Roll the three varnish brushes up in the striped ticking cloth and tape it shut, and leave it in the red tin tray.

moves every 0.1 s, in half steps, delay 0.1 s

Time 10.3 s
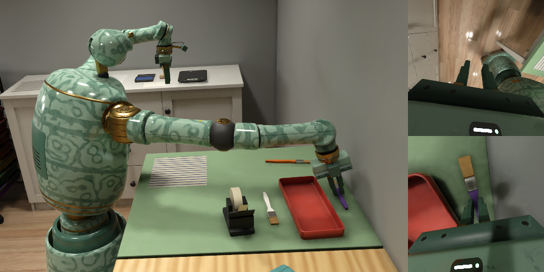C524 R599683536529596500596471499011e511628533 L456637699500600500503500400027e392597729

R496472504502506502500
R486448516506518504500
R477430530510532504500
R465432547514552508500
R455450559516566510500
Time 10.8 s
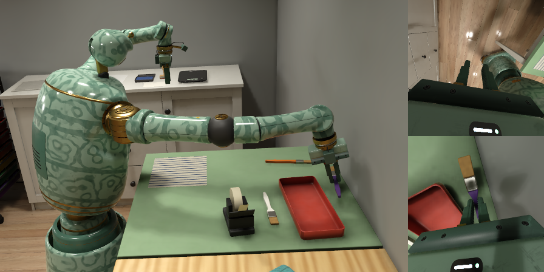C524 R596672540526597500595474481010e510623531 L456637699500600500503500400027e392597729

R449476569516576512500
R445492573518582514500
R445498575516584514500
R445500577514584514500
R445502577512584514500
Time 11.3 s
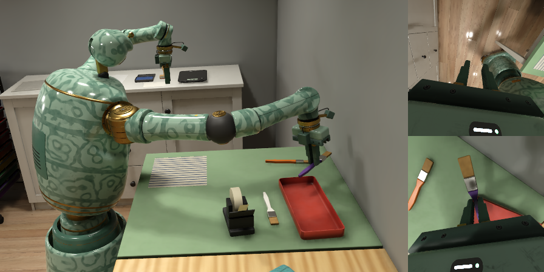C524 R583667559514599499560491420010e509620529 L456637699500600500503500400027e392597729

R445506573510582512500
R449516567506576512500
R455526559504570512500
R467528545502550508500
R481522528502532504500
